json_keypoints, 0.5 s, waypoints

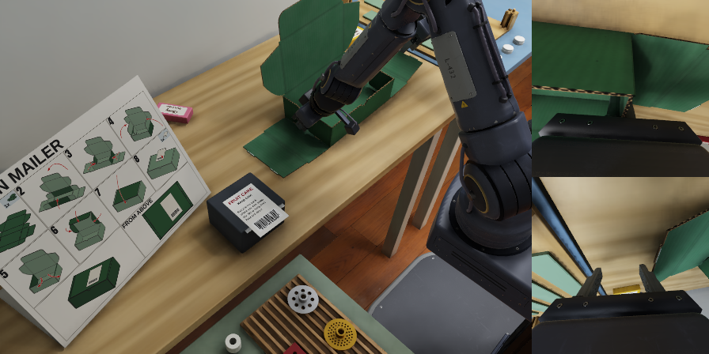R 546 -277 46, 48 9 -87, 1 99 11, 67. L 551 153 22, 52 -8 -85, -1 99 -10, 2. Base. Camera -31 830 808, 49 -46 -74, -69 -72 0
{"right": {"points": [488.7, -288.3, 151.0, 545.1, -320.6, 41.1, 546.3, -233.8, 51.0]}, "left": {"points": [489.1, 162.5, 124.5, 551.0, 163.8, 21.1, 551.2, 141.6, 23.3]}, "base": [0.0, 0.0, 0.000]}

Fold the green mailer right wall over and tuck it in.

{"right": {"points": [489.9, -271.5, 169.4, 546.1, -269.7, 54.6, 547.1, -189.1, 90.2]}, "left": {"points": [489.0, 150.0, 122.0, 551.4, 158.5, 19.3, 551.4, 138.4, 19.6]}, "base": [0.1, 0.0, 0.000]}
